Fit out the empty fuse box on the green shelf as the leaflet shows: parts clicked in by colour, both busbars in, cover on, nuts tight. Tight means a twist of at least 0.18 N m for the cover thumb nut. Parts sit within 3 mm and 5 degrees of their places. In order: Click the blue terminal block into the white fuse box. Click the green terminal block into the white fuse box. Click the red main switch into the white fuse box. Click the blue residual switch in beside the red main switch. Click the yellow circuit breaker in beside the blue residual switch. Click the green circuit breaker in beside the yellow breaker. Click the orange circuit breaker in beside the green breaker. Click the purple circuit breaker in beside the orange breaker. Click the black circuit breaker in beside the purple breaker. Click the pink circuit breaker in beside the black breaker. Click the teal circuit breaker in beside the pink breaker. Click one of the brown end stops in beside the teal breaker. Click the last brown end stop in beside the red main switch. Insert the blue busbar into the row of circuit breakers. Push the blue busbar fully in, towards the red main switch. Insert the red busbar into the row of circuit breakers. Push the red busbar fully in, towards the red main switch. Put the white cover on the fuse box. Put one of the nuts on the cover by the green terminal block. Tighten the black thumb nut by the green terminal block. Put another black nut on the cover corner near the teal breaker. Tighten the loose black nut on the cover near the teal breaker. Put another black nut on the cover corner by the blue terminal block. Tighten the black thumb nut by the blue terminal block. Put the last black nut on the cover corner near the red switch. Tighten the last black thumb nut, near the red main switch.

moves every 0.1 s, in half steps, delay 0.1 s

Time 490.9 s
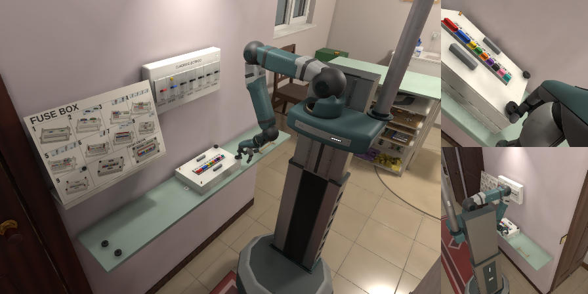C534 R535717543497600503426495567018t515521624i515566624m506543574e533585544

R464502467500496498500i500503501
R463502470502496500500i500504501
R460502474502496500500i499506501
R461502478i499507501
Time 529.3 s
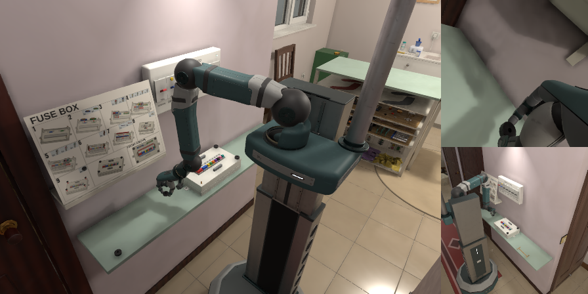C534 R446719482491600503408491538010t515528624i515562625m506545563e473583469

hold
R475508452
hold
hold
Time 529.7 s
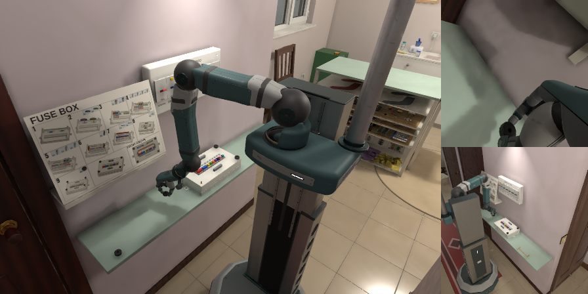C534 R443720480493600504407492537010t515528624i515562625m506545563e473583469

hold
hold
hold
hold
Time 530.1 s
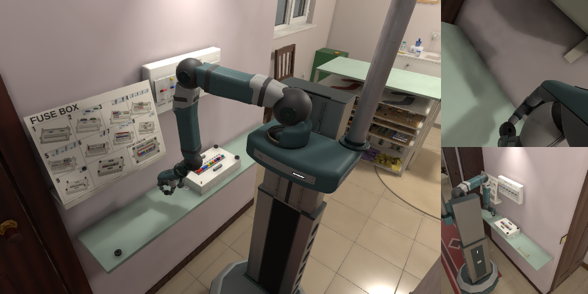C534 R444720481492600504408491537010t515528624i515562625m506545563e473583470

hold
R495496503502508500500
R501490535502516500500
R506484562502522500500
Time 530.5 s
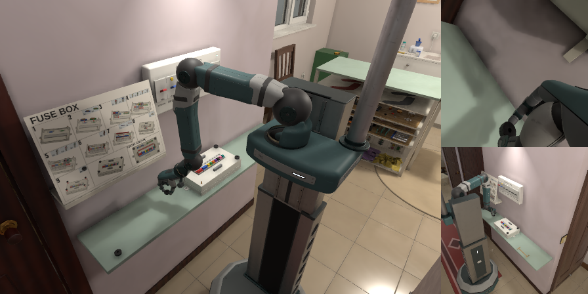C534 R445719484492600504408491539010t515528624i515562625m506545563e474582471

R508480575502524498500
R509478579502526498500
R507480579502524498500
R504484572502522498500
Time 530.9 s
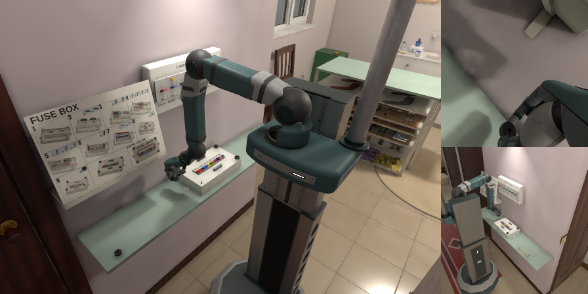C534 R450715503492600505416490553010t515528624i515562625m506545563e481578482

R500488563502518498500
R497492546502516498500
R495496527502512498500
R489498506
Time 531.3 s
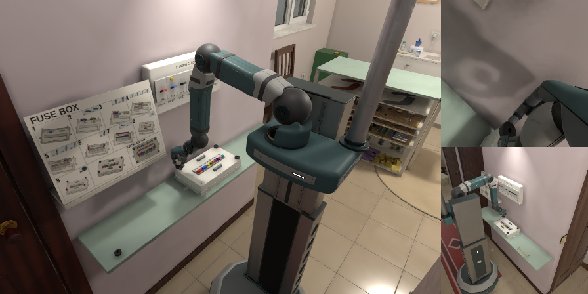C534 R454712520493600506423491564010t515528624i515562625m506545563e488575491

R484502489
hold
hold
R482508476
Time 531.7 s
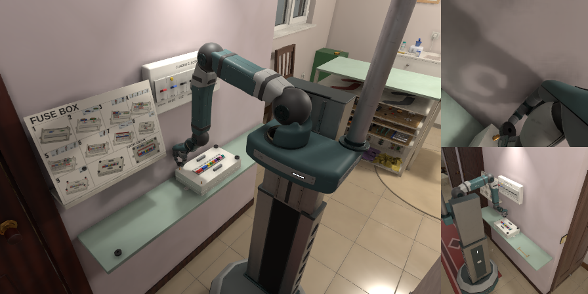C534 R454711524493600507425490565010t515528624i515562625m506545563e489575492

R483512474504500501500
R481512474506500501500
R480510476
R480510478
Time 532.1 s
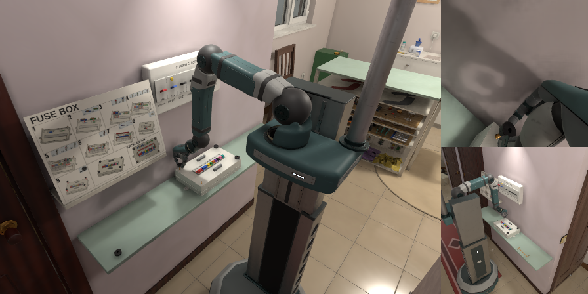C534 R455713523492599508424489565010t515528624i515562625m506545563e489577492

R481510480
R482508478
R482508478
hold
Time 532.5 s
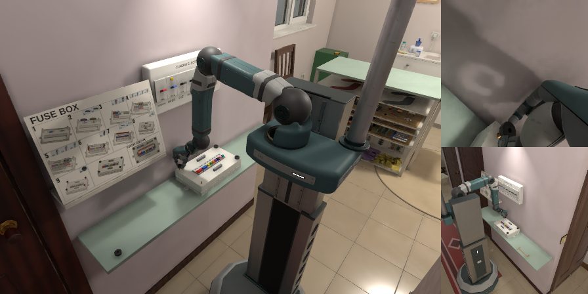C534 R455714523492599508424488564010t515528624i515562625m506545563e489579492

R482506478
hold
hold
hold
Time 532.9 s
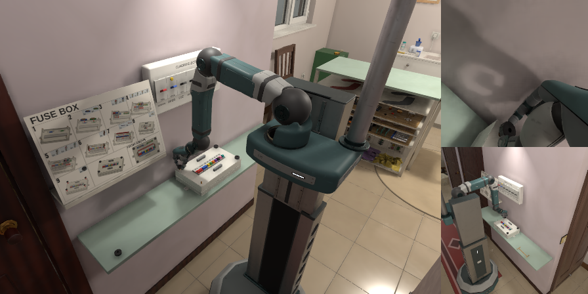C534 R455715523492599508424488564010t515528624i515562625m506545563e489580493

R480506478
R480510478t503514496
R482508478
R482506478500504500500
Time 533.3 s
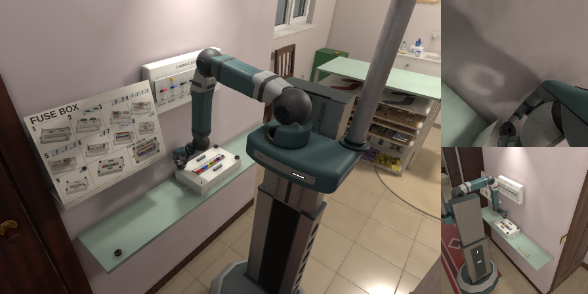C534 R454716523492599508424488564010t515528624i515562625m506545563e489580493

R483502480489518504500
R485502483479532512500
R487502483478540520500
R487502483479542524500
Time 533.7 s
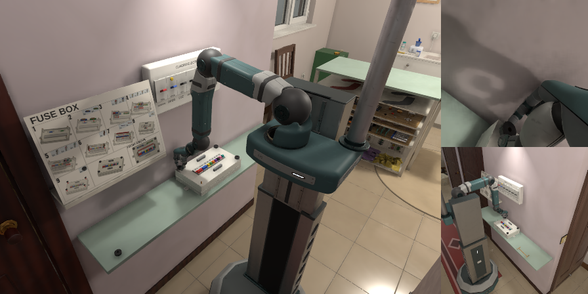C534 R455716523488599501432491573010t516529623i515563625m506545563e489581493

R487502481481540525500
R487502481485536526500
R485502481491522517500
hold
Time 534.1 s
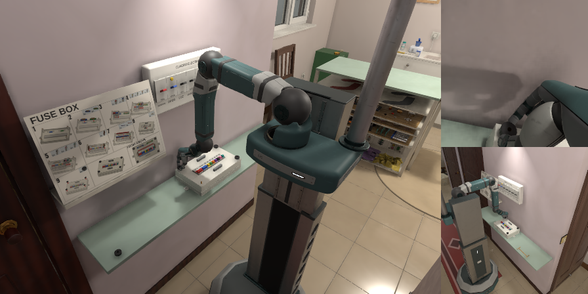C534 R455716524468594492457493590010t516529624i515563625m506545563e490583495

hold
Rt501510498i501490497
Rt500503499i500496499
Rt500499500i500501500
Rt500497500i500503500
Rt500496500i500505500
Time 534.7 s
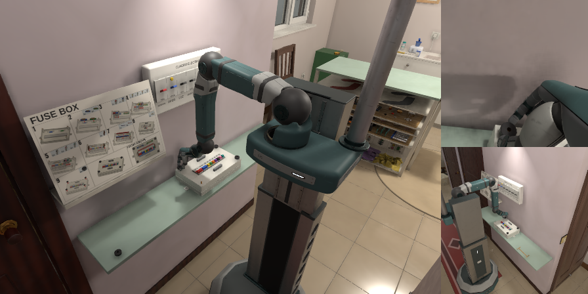C534 R455716524465593492460493591012t516527624i515564625m506545563e490583495

Rt500494500i500508500m500499505
Rt500496500i500506500m500499506
Rm500500506
Rm500500506
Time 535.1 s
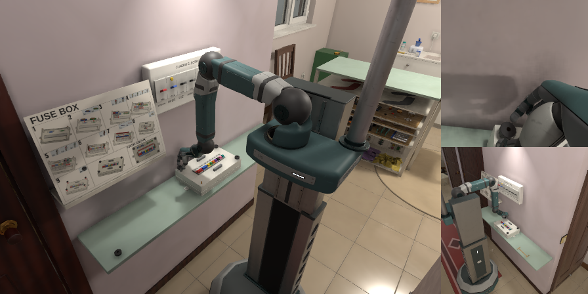C534 R455716524465593492460493591020t516522624i515571625m506544567e490583495

Rm500500505
R482502478503498496500m500500504
R480502478511482484500
R478502477520464469500
